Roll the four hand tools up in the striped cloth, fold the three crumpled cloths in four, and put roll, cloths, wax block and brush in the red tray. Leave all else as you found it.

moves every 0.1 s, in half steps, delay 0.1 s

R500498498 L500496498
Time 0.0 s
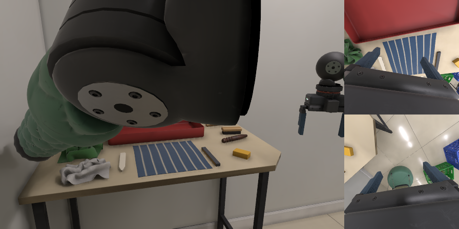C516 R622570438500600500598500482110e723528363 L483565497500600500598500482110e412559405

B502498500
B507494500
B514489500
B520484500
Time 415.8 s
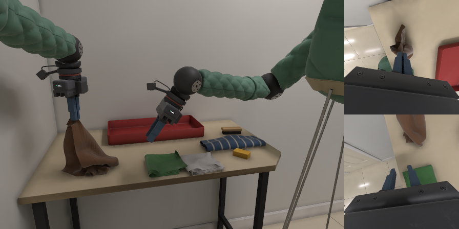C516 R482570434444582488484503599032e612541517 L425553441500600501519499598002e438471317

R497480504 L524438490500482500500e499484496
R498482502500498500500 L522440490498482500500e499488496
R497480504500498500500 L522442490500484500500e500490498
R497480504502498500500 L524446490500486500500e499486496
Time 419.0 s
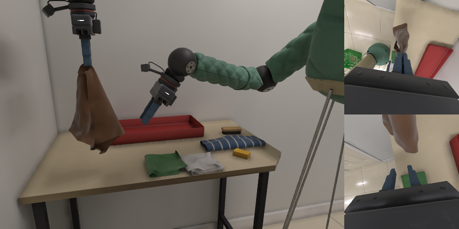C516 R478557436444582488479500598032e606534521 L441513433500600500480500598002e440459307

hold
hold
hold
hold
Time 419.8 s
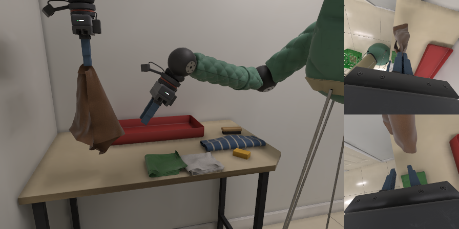C516 R478557436444582488479500598032e606534521 L441513433500600500480500598002e440459307

hold
hold
R504496501500500500504 L504496499500508500500
R504496501500500500507 L504496499500516500500
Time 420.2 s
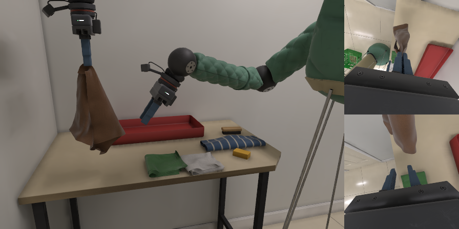C516 R478557437444582488479500598032e606534521 L441513433500600500482500598002e440459307

L502496500500526500500
R502498498500500500508 L502496500500534500500
L504496499500536500500
R502498498500500500503 L504496499500536500500
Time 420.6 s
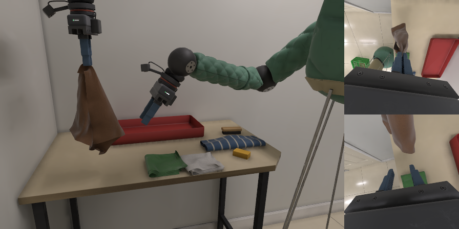C516 R478557437444582488479500598043e606534521 L441513433500600500502500600002e440460307

L504496501500538502500e496498509
R504496499500500500504 L504498501500538502500
R504496501 L504496501500536500500
R504496501500500500503 L504496499500536500500
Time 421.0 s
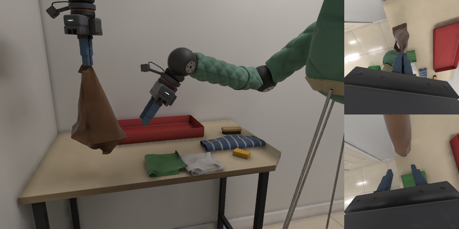C516 R478557436444582488479500598050e606534521 L441513434500600500533500594002e440459307

L502496498500538500500
R502498498500500502503 L502498498500538500500
L504496501500536500500
R502498500500500500504 L504496501500536500500
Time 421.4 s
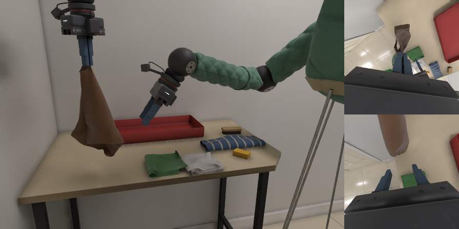C516 R478557436444582488479500598056e606534521 L441513433500600500558500581002e440459307

R504496501 L504496501500538500500
R504496499500500500503e491492503 L504496499500538500500
L504496499500536500500
R502496500502500500504 L502496498500536502500e497496508
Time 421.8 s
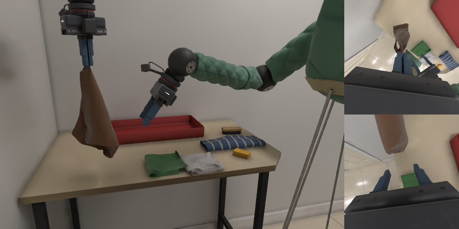C516 R478557436444582488479500598063e606533521 L441513433501600500579499561002e440459307

L502496500500536502500
R502496498500500500503 L504496501500536500500
L504496501500538500500
L504496499500536500500
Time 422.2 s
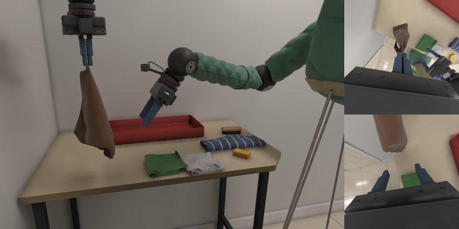C516 R478556436444582488479500598070e605534521 L441513433500600500593500536002e440459307

R504498501 L504496499500528500500
L504496499500520500500
hold
L502496500500504500500
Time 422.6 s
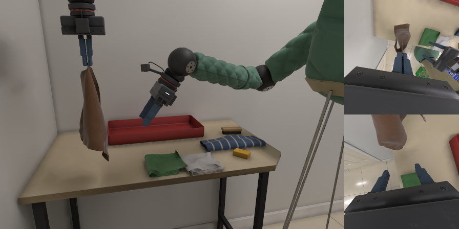C516 R478557437444582488479500598070e605534522 L441513433500600500598500521002e440459307

hold
hold
hold
hold
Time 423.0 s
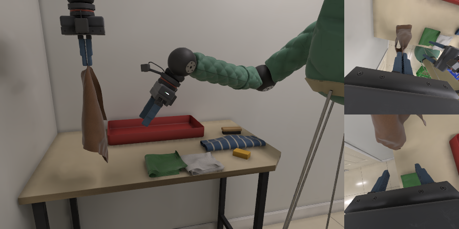C516 R478557437444582488479500598070e605534521 L440513433500600500598499520002e440459307

hold
hold
hold
hold
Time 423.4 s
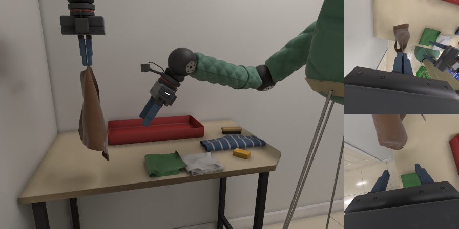C516 R478557437444582488479500598070e605534521 L440513433500600500598500520002e440459307

hold
hold
hold
hold
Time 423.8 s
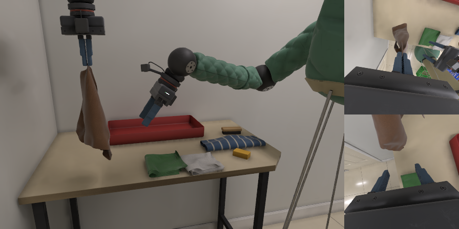C516 R478557437444582488479500598070e605534521 L440513433500600500598500520002e440459307

hold
hold
hold
hold
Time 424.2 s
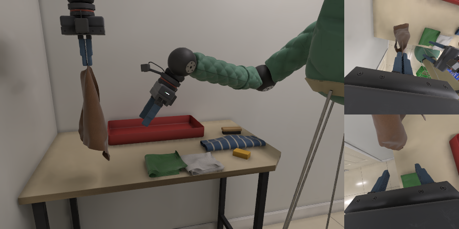C516 R478557437444582488479500598070e605534521 L440513433500600500598500520002e440459307

hold
hold
hold
hold
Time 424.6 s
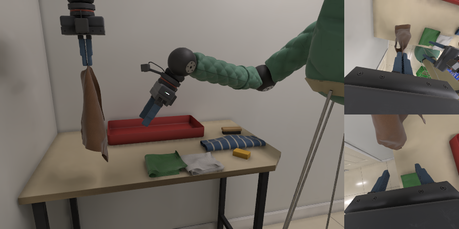C516 R478557437444582488479500598070e605534521 L440513433500600500598500520002e440459307

R495496503499498504496
R488494510497494508492
R481494515494492511500
R474494520495490515495
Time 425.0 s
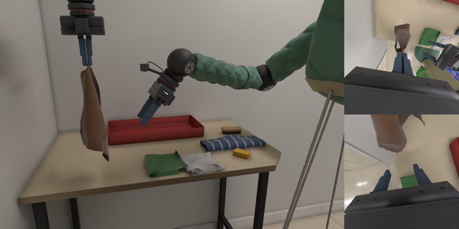C516 R475556438441579484476501597062e607534522 L440513433500600500598500520002e440459307

R472494521495490517500
R472492521493490517496
R472490519493488517500 L504496499
R472492521493488517496
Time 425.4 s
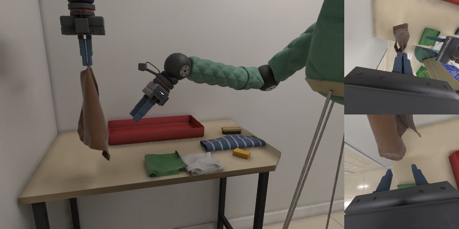C516 R468555443433570475467502594053e610533524 L441513433500600500598500520002e440459307

R472492521493490517500
R471492523493490517495e499484508
R472490521495488517500e494480509
R472492521495488517496e492482509
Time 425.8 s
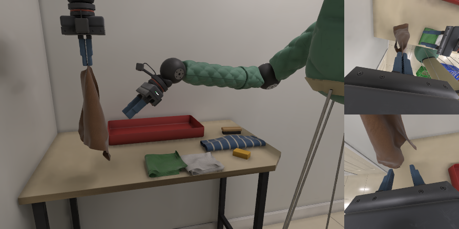C516 R461554448427560466459502591044e612531527 L441513433500600500598500520002e440458307

R474494518493490515500
R472490519493490515496
R474490520493488515500
R476492520493488515500
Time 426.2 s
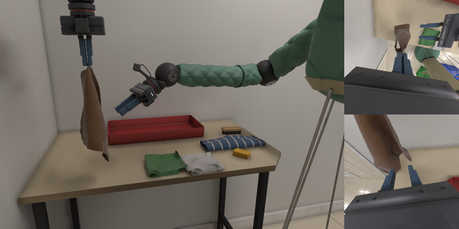C516 R454553452425549457451502587036e611527529 L441513433500600500598500520002e440458307

R481492517496492513500
R488494512496494509500
R495494505499498506500
hold
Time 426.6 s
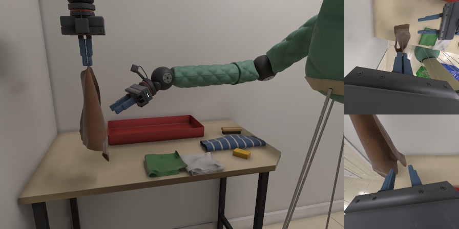C516 R450552456423542452447500585036e610523532 L441513433500600500598500520002e440458307

hold
hold
hold
hold
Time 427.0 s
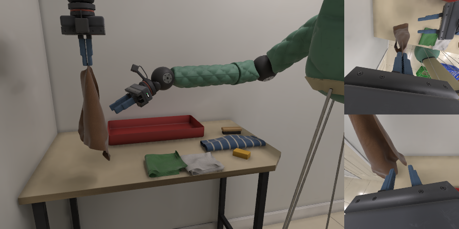C516 R451552455423542452447500585036e610524531 L441513433500600500598500520002e440458307

hold
hold
hold
hold
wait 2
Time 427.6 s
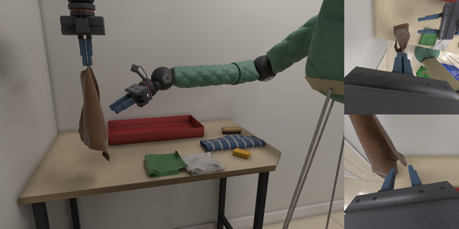C516 R451552455423542452447500585036e610524531 L441513433500600500598500520002e440458307

hold
hold
hold
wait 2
R489504492
